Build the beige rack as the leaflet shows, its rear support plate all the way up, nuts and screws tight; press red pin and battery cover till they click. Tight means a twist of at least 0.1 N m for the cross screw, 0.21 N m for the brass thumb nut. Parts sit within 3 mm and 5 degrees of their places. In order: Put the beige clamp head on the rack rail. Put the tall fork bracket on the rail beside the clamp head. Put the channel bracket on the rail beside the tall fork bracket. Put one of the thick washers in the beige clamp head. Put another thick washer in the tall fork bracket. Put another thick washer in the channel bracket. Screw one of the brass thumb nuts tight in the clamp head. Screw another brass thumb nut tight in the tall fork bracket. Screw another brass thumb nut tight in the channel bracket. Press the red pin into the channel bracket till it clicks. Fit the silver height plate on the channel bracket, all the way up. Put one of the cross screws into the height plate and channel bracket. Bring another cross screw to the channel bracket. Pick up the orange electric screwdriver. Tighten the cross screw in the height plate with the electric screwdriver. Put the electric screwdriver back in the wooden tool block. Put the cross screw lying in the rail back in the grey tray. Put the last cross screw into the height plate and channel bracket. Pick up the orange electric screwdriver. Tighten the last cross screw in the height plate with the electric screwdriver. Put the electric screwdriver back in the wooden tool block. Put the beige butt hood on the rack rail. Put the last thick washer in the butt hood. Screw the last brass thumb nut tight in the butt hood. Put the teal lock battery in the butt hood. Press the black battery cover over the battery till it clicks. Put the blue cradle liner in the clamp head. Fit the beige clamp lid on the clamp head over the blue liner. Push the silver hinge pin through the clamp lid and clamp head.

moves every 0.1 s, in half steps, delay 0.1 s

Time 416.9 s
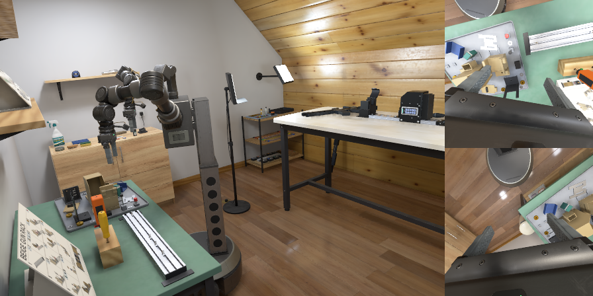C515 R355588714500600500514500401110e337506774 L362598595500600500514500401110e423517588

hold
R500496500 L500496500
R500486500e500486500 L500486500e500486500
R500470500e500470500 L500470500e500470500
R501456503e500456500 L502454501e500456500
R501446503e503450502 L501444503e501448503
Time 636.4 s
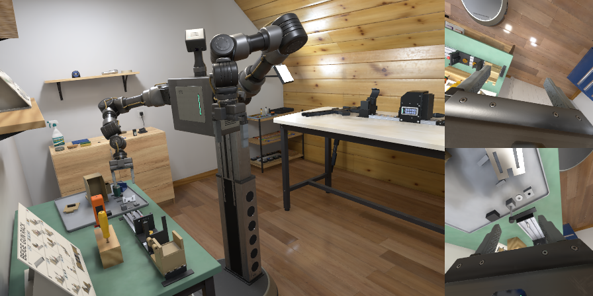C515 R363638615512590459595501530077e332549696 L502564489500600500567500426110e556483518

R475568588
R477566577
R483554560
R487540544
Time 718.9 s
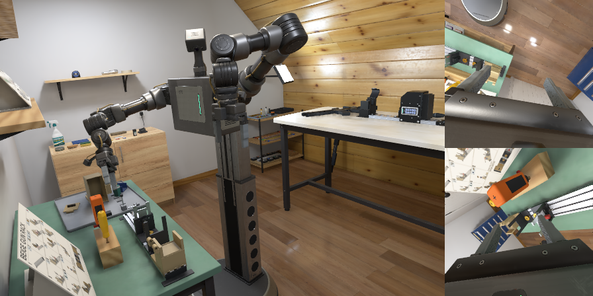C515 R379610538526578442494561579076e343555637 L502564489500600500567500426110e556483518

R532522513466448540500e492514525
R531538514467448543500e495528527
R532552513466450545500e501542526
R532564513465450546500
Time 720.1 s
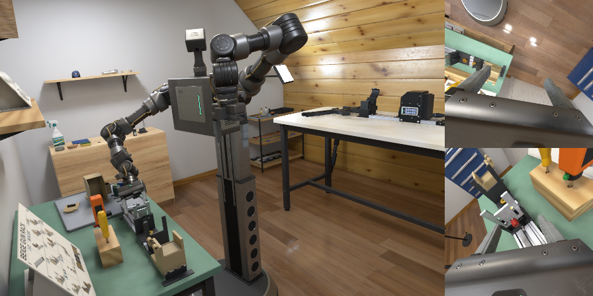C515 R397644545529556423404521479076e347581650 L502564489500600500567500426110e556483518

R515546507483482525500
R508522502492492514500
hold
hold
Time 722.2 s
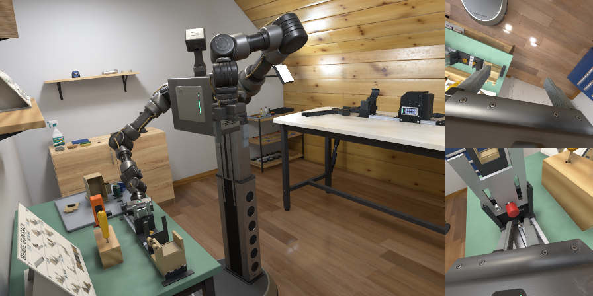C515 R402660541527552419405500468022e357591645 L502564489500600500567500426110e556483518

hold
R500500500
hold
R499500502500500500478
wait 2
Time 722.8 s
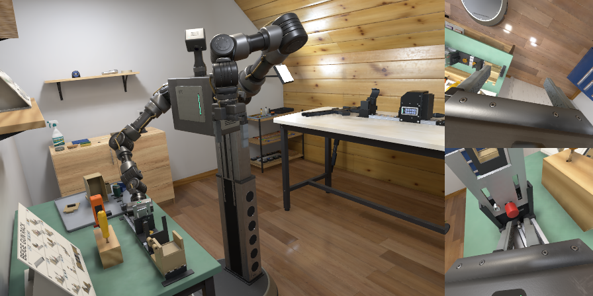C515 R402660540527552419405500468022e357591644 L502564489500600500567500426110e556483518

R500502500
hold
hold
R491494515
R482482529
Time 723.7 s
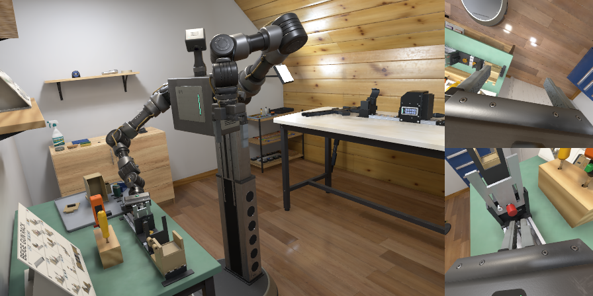C515 R399652545527552419405499468010e351586650 L502564489500600500567500426110e556483518

R474398538511520478500
R456426569517532464500e452450571
R442462596522542452500e460466597
R436488606523548446500e469480612
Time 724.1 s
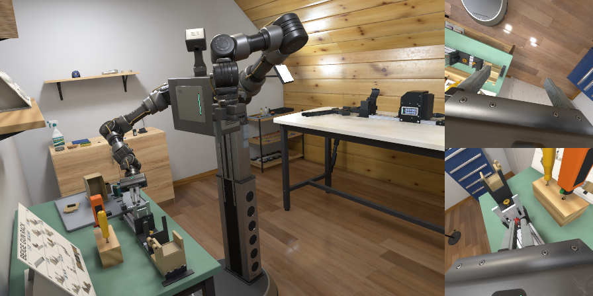C515 R395633552524554419403513480010e342576658 L503564489500600500567500426110e556483518

R437504611523552444500e480488617
R439508613523554444500e486484620
R441506612520556444500e493478620
R440506614520556444500
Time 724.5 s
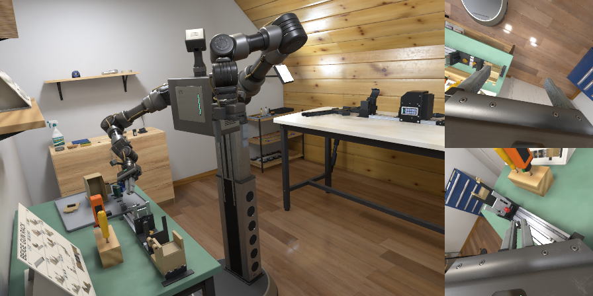C515 R383632573518558420414548516010e337572680 L502564489500600500567500426110e556483518

R441508616517556445500
R442506615516556447500
R442506615516558447500
R440504614513558447500
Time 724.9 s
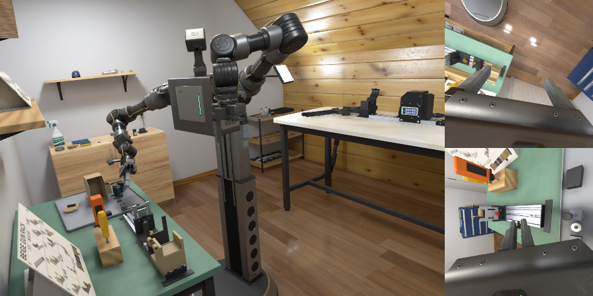C515 R372633595510562422449570550010e338567703 L502564489500600500567500426110e556483518

R440506614512560446500
R441506612511560448500
R440506611510560450500
R438506610507560450500
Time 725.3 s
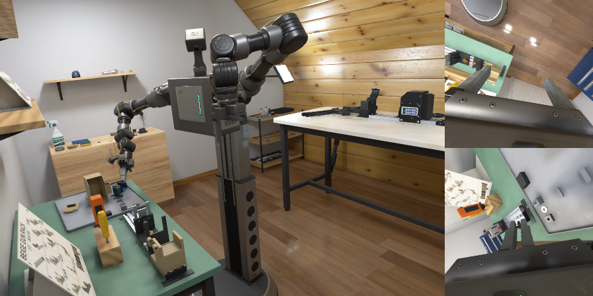C515 R360634617502567425499575567010e344558724 L502564489500600500567500426110e556483518

R434506609507562450500
R431504610504564451500
R427504608504564451500
R427506605501566452500
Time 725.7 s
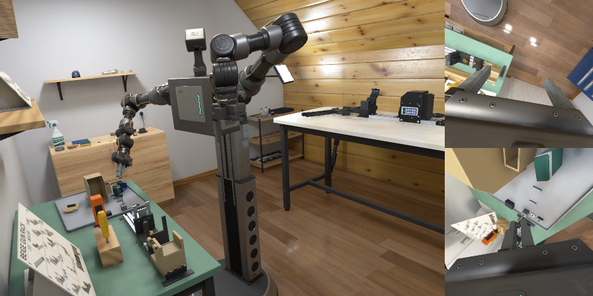C515 R348635638495570429549564559010e351549738 L502564489500600500567500426110e556483518

R423506603500566453500
R421508599499566455500
R417516595498564457500
R417532587495562457500
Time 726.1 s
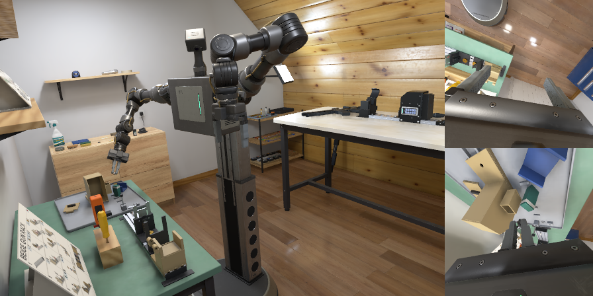C515 R333636658487573433586542529010e358541747 L502564489500600500567500426110e556483518

R419554579495558462500
R424570571495554466500
R427576563494550471500
R430572558495546474500
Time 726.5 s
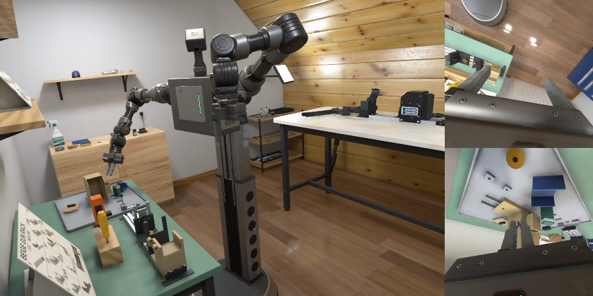C515 R318645674481575436598517492010e357542746 L502564489500600500567500426110e556483518

R442558545495536478500e480538471
R457542532496528484500e480528471
R475522515498516492500e490516485
Re495504492
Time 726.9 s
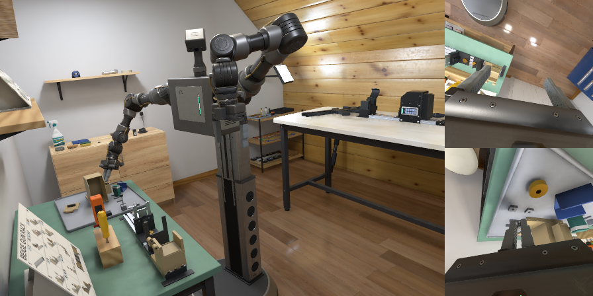C515 R307656683478576439595502468010e353550741 L502564489500600500567500426110e556483518

hold
hold
hold
R501514498497500498500
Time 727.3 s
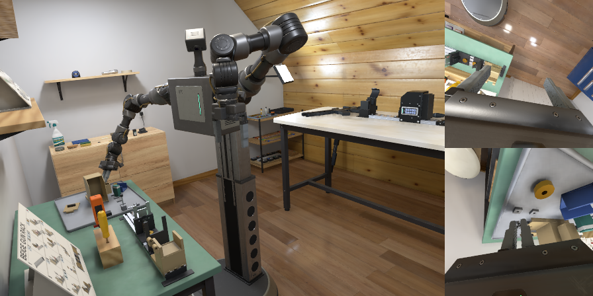C515 R305657684476576440593500464010e353550740 L502564489500600500567500426110e556483518

R500526496494500499500
R501530494494500499500
R500526496
hold
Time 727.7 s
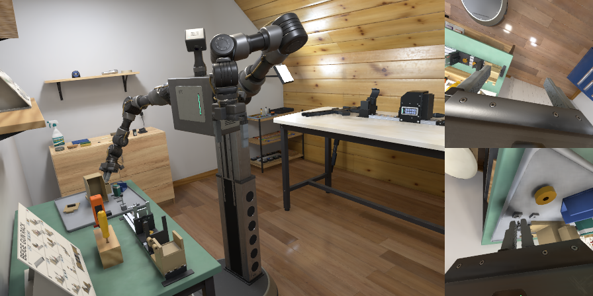C515 R305661683477575437593498464010e352554738 L502564489500600500567500426110e556483518

R500506500
hold
hold
hold
R500502500
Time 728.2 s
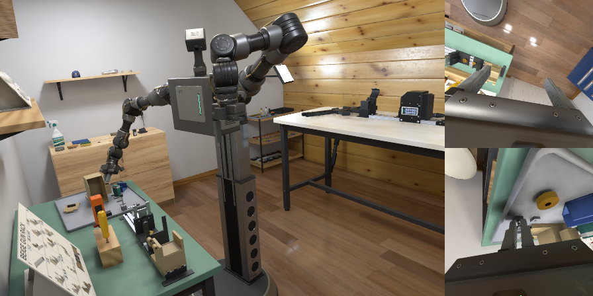C515 R305663683477574437593498464010e352556737 L502564489500600500567500426110e556483518

R500504500
R500506500
R500508500
hold
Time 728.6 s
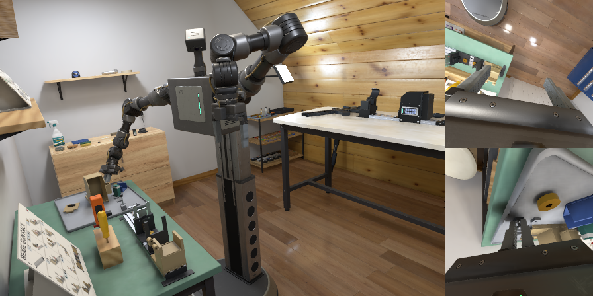C515 R305664683477574437593498464010e351556736 L502564489500600500567500426110e556483518

hold
hold
R501504498498500499510
R501502498
hold
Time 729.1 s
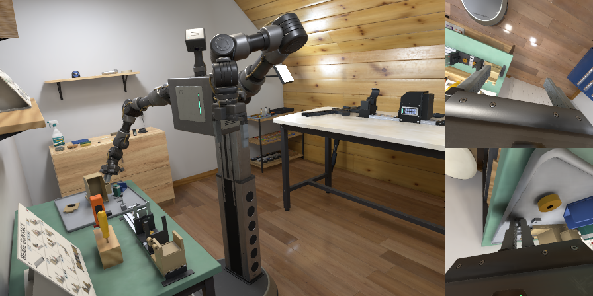C515 R305664683477574437593498463010e351557736 L502564489500600500567500426110e556483518

hold
hold
hold
hold
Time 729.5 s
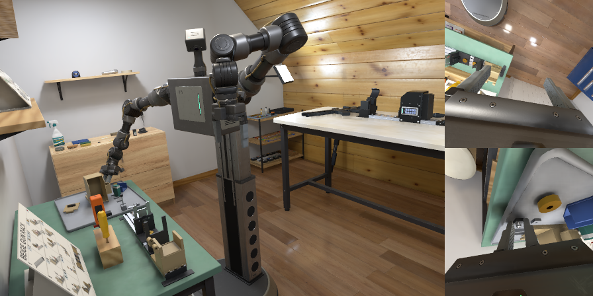C515 R305665683477574437593498463020e351557736 L502564489500600500567500426110e556483518

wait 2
R500498500
R500486500
R500474500
R499462502
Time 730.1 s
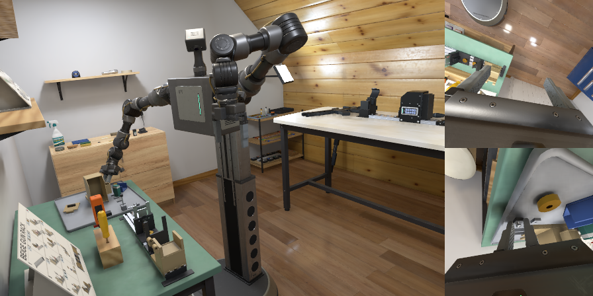C515 R305664683477574437593497463020e352556736 L502564489500600500567500426110e556483518

R502462501
R500472500
hold
hold
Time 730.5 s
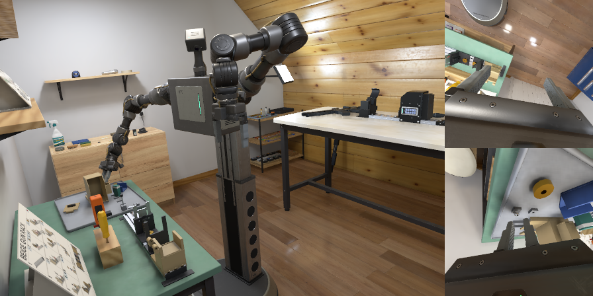C515 R305657683477574437593498463020e353551740 L502564489500600500567500426110e556483518

hold
R498500499507500497508
R501500498514502492500
R499500497523502488500
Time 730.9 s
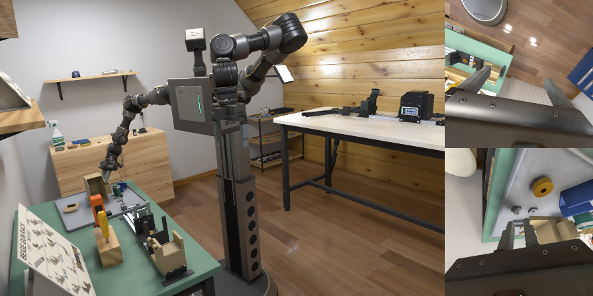C515 R305657683477575437593497463020e353551740 L502564489500600500567500426110e556483518

R501502498532502486500
R499502497544504482500
R499502497554506477500
R499500497561506474500
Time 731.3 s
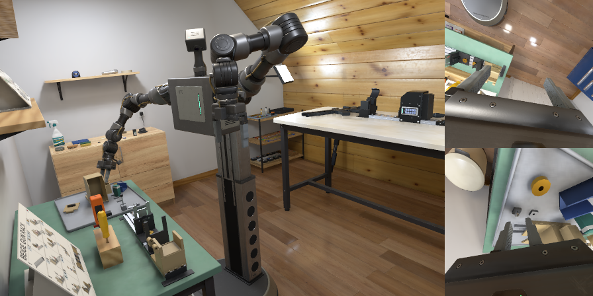C515 R305658683483587454592497461028e351549738 L502564489500600500567500426110e556483518

R499498497563506473500
R499494497559506475500
R498494499552506480500
R500494500540504484500
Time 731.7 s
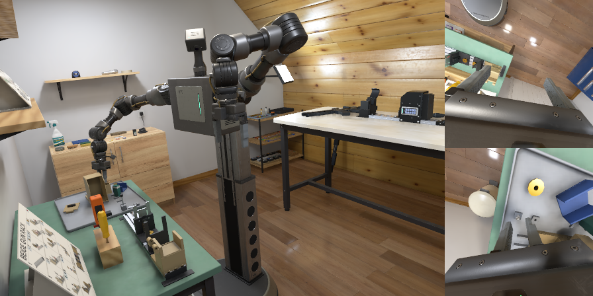C515 R304657682498600491590498456028e341551722 L502564489500600500567500426110e556483518

R500496500530502490500
R500498500518502494500
R502500501
hold
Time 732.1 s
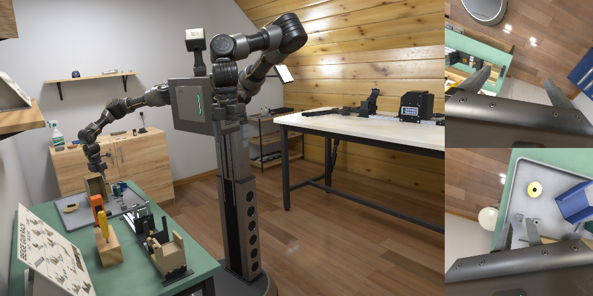C515 R304656682505599511589500454028e336553709 L502564489500600500567500426110e556483518

hold
hold
R498518499500500500490
R499534497
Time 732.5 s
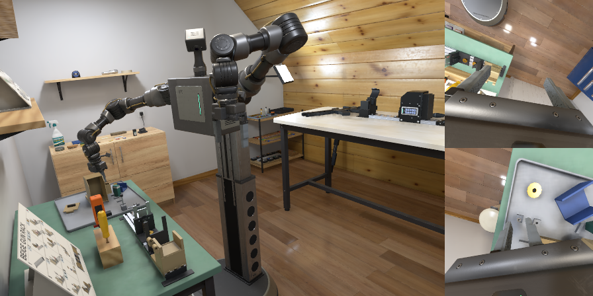C515 R304656682506599512589500454028e336553708 L502564489500600500567500426110e556483518

R501542498e498518480
R500536500
R497522501
hold
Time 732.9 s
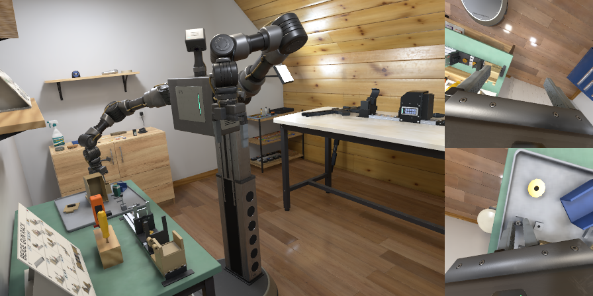C515 R304664682506599512589500454018e336556705 L502564489500600500567500426110e556483518

hold
hold
hold
hold
R500500500500500500482
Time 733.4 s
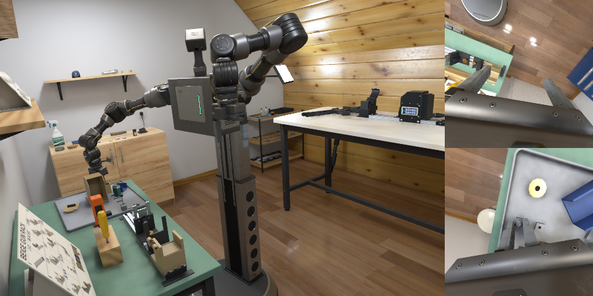C515 R304664682506599512589500454018e336557704 L502564489500600500567500426110e556483518

hold
hold
hold
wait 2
R500480500
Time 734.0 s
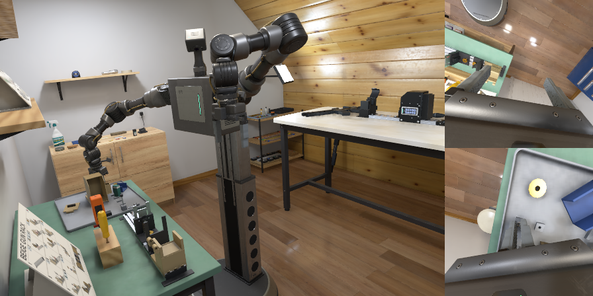C515 R304664682506599512589500454010e336557704 L502564489500600500567500426110e556483518

R504458498498498499500
R516432489496500495500
R532420478492500493500
R554414458487500490500
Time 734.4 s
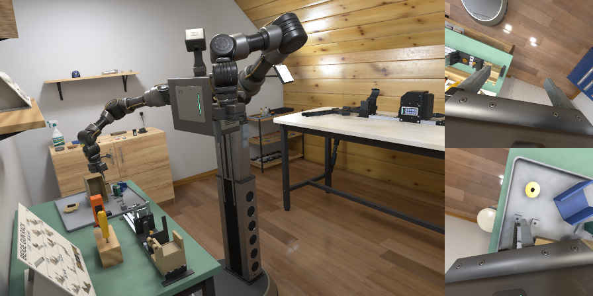C515 R306655681507599511589498454010e336553708 L502564489500600500567500426110e556483518

R571418445485500486500
R578422433482500484500
R580428427478498482500
R583448417476498481500e503482511
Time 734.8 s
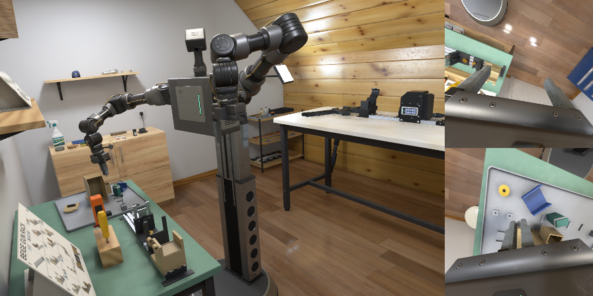C515 R319640670515599500588487455010e337546715 L502564489500600500567500426110e556483518

R588470409476500478500
R588484401474500477500
R585488395471500478500
R581490390470498480500
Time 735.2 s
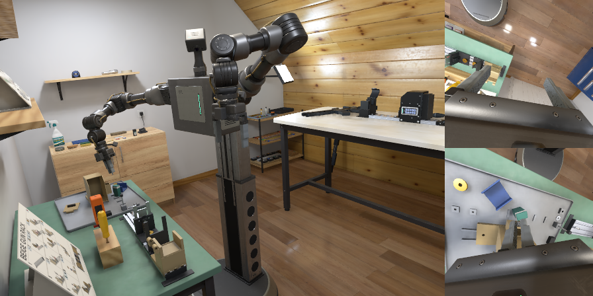C515 R335634653527595485586469459010e337544716 L502564489500600500567500426110e556483518

R576490390470500480500
R573488388470500480500e490522466
R571488387472500481500
R568492384472500481500
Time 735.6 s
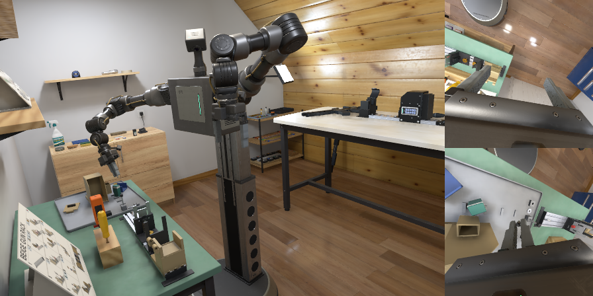C515 R349632632539587468581451467010e336549711 L502564489500600500567500426110e556483518

R566496383472500481500
R562500383470500480500
R561500380469502481500
R558502381469502481500e501552440
